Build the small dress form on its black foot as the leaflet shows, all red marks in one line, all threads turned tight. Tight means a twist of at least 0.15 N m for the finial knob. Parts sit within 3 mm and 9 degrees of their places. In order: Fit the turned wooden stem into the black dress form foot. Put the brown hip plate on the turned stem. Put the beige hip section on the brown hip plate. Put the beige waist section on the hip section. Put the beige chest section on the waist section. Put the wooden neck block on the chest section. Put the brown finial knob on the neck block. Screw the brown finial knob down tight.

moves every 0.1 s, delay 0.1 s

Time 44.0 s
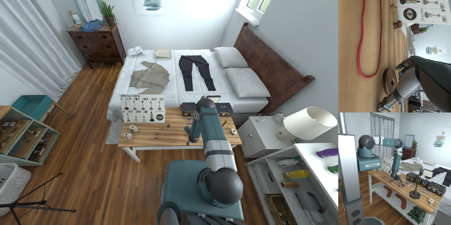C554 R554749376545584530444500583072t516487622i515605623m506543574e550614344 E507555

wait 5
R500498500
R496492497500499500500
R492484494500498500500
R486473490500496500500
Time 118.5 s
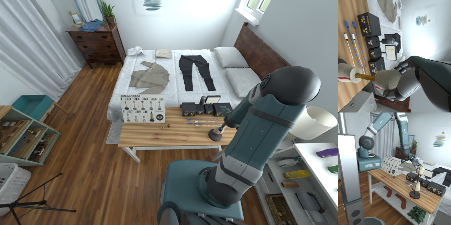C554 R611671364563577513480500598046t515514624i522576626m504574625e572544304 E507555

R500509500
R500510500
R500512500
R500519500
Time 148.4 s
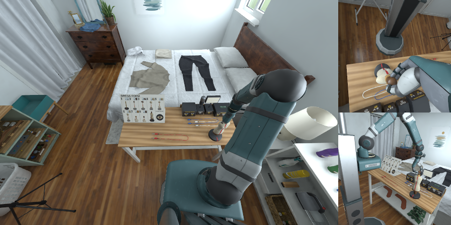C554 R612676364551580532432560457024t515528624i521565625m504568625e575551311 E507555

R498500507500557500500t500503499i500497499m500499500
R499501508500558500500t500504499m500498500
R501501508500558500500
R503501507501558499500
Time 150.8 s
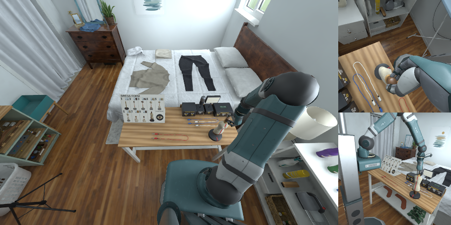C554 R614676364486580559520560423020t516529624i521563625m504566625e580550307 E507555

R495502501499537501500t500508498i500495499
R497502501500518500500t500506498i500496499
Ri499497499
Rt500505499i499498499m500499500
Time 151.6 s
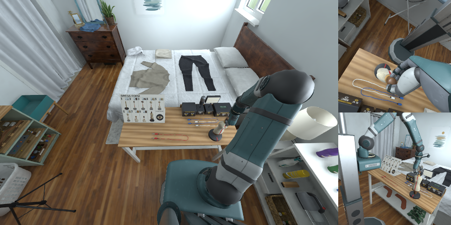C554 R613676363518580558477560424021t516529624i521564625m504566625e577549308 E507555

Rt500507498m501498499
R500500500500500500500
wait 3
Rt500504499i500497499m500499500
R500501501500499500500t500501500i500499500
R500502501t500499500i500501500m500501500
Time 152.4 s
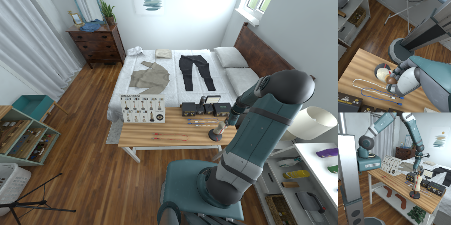C554 R613676363518580558477560424021t516529624i521564625m504566625e577549308 E507555

Rt500497500i500504500m500504500
Rt500494500i500507500m500507500
R500501501t500493500i500507500m500508501
Rm500504501
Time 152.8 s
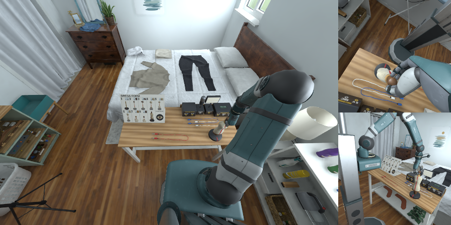C554 R613676363517580558477560424032t515523624i521570625m504572625e577549308 E507555

Rt500498500
Rm500499500
hold
R500500500500496500500
R502500500500482500500
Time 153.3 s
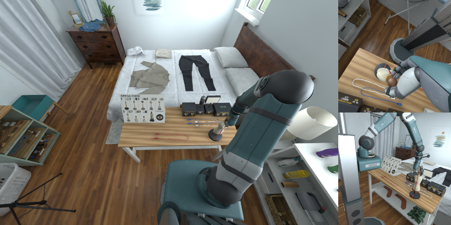C554 R613676363517580558477560424036t515521624i521572625m504573625e577549308 E507555

R504500500500466500500
R506500501500453500500
R506500502500445500500
R506500504500442500500
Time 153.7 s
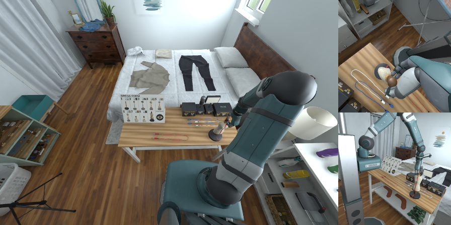C554 R614676364491580559512560421036t515521624i521572625m504572625e580550307 E507555

R505500505500442500500
R503500506500441500500
R502500506500441500500
R501500507501441500500
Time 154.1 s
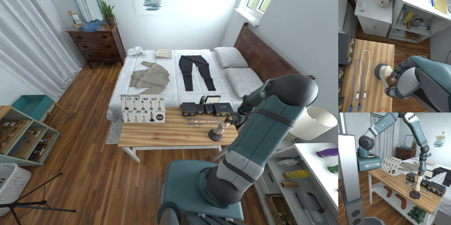C554 R614676365446580526572560465036t515521624i521572625m504572625e584554309 E507555

R499500507501442499500
R498500506501442500500
R497500505500442500500
R496500505500441500500
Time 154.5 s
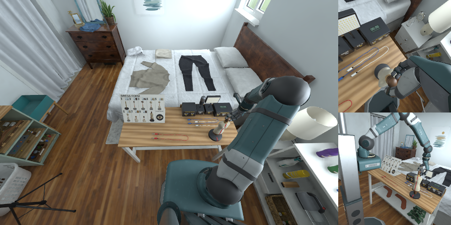C554 R614676365443580482576560524036t515521624i521572625m504572625e585557312 E507555

R494500504500441500500
R493499503500442500500
R493499501500442500500
R493500499500442500500
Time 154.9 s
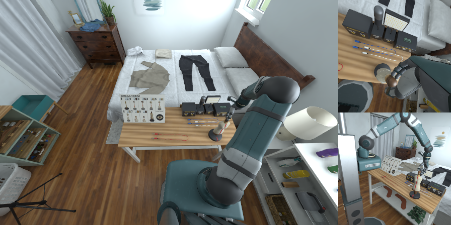C554 R613676366482580443523560576036t515521624i521572625m504572625e582559316 E507555

R494500498500442500500
R494500497500441500500
R495500496500441500500
R496500495500442500500
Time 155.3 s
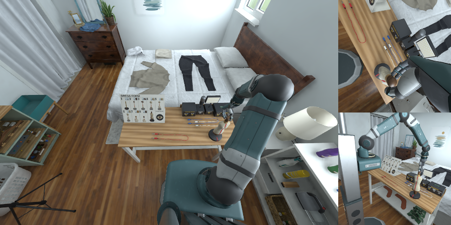C554 R612676365533580450457560567036t515521624i521572625m504572625e578557316 E507555

R497500494499442500500
R499500494499442500500
R500500493499442500500
R501500493500442500500
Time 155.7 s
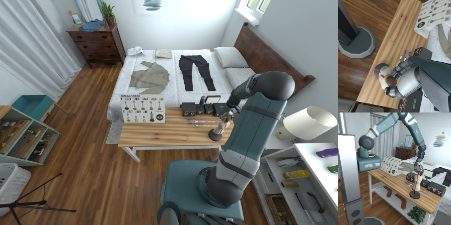C554 R612676364558580485423560520036t515521624i521572625m504572625e576554315 E507555

R502500493500443500500
R504499495500447500500
R504500497500456500500
R502500499500475500500
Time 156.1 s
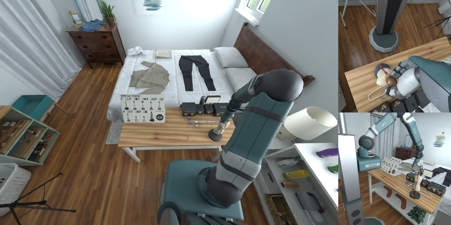C554 R613676364548580537437560451036t515521624i521572625m504572625e576550310 E507555

R500500499499491500500
R500500500
R500500500500500500500
hold
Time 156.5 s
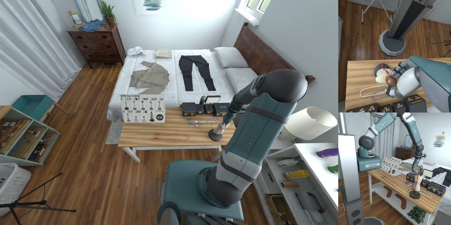C554 R613676364542580543444560442036t515521624i521572625m504572625e576550310 E507555

R500500500
Rt500505500i500496500m500495500
hold
Ri500496500m500495500
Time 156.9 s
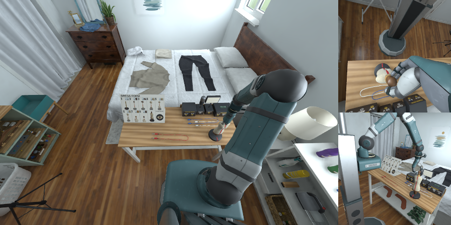C554 R613676364542580543444560442030t516525624i521569625m504570625e576550310 E507555

Rt500504500i500496500m500501500
Rt500501500i499500500m500499500
Rt500504499i500498499m500498499
R500500501500504500500t500502499i500499499
R499500502500518500500i500499500
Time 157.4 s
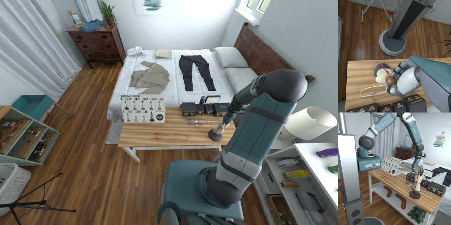C554 R613676364543580542443560444026t516527624i521566625m504569625e576550310 E507555

R498500503500534500500t500502499
R497500504500547500500
R498500506500555500500t500502500
R499501507500558500500t500503500i500499500
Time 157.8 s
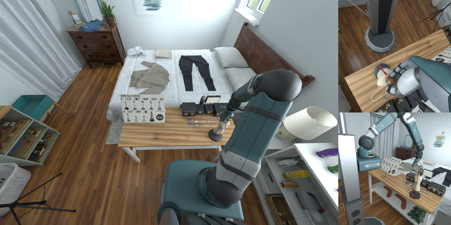C554 R612676364559580508421560488024t515528623i521566625m504568625e576552313 E507555

R500501507500558500500m500498500
R502501507500559500500t500504499i500497499m500498500
R503501506501559500500t501505499m500497500
R504501505501558499500t501506499i500496499
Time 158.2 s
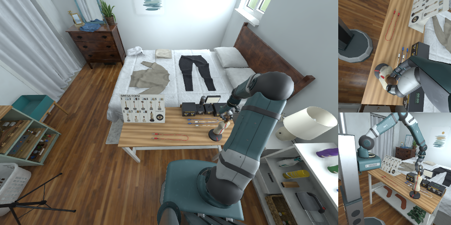C554 R612676365549580465434560545023t515528624i521565625m504567625e577556316 E507555

R506501504500558500500t501507499
R507501503500559500500t501509498m500497499
R507501501501559500500i500496499m500496499
R507501500501559500500t501510498
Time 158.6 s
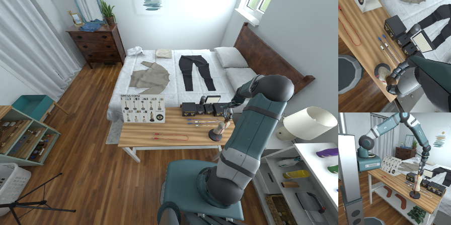C554 R612676366506580440492560579022t515528624i521564625m504567625e581559317 E507555

R507501498500558500500t501506499i500498500m500497500
R506501497500558500500t502507499m500499500
R505501496500559500500t502508498i499497500
R504501495500559500500t502511498i499495499m500498500
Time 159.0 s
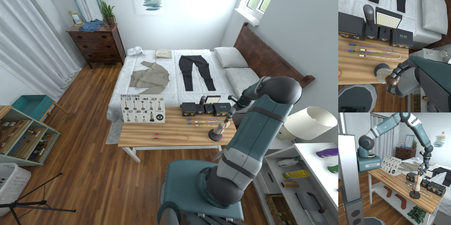C554 R613676366454580461561560551022t514528624i521564625m504565625e585558313 E507555

R503501494500558500500
R502502494500558500500t502509498
R501502493500559500500t502507498i500497499
R499502493500559500500t502506499i500498500m501499500
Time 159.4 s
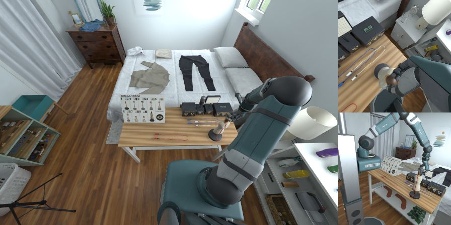C554 R614676365441580510579560487021t514528624i521563625m504564625e585555310 E507555

R497501494500558500500t503505499i500499500
R496501495500558500500t503504499i500501500
R495502496500559500500t503503499m501500500
R493502497499558500500
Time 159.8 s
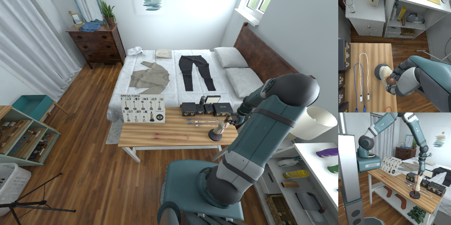C554 R614676364463580548549560437022t515528624i521564625m504565625e582551308 E507555

R493502499499557500500t501505499i500499500m500499500
R493502500500553500500t501509498i500496499m499497499
R494502501500544500500t501511498i500494499
R497502502500525500500m500496500
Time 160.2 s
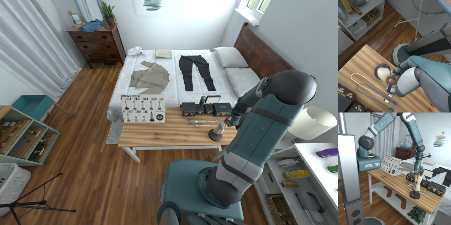C554 R613676364513580559483560422021t515528624i521563625m504565625e578549308 E507555

hold
R500502502500501500500t501509498
Rt501507498i499497499m500498499
Rt501505499i499499499
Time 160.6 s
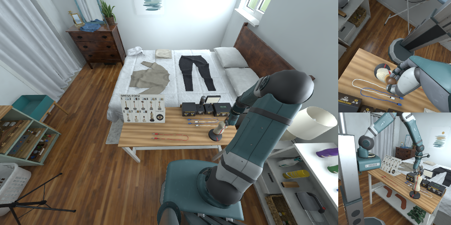C554 R613676363517580557477560423020t515529624i521563625m504565625e578549308 E507555

R500500501500500500500t501504499i500500499
Rm501499500
hold
R500501500
R500500500500500500500
hold
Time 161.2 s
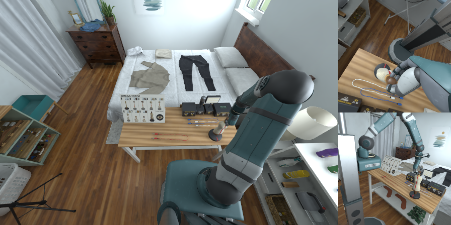C554 R613676363518580557476560423021t515529624i521565625m504565625e577549308 E507555

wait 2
Rt500503500
R501501500t500501500i500499500m500499500
R501502501500499500500t500499500i500501500m500501500
Rt500498500i500503500m500503500
Rt500496500i500505500m500506500
R500502501t500494500i500505501m500507501
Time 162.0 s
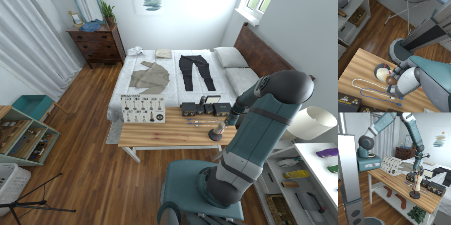C554 R613676363517580557477560423026t515526624i522567625m504567624e578549308 E507555

Ri500504501m500507501
Ri500503500
Rm500501500
Rm500499500
hold
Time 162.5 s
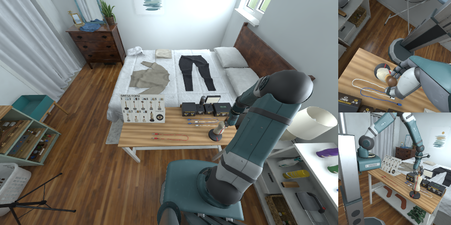C554 R613677364517580557477560423036t515521624i522572625m504573625e578550308 E507555

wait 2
R502500500500488500500
R504500500500472500500
R505500501500457500500
R506500502500448500500
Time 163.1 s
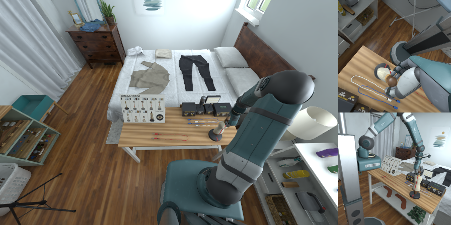C554 R613677364501580560499560420036t515521624i522572625m504572625e579550307 E507555

R506500503500443500500
R505500504501442500500
R504500505501441500500
R503500506500441500500
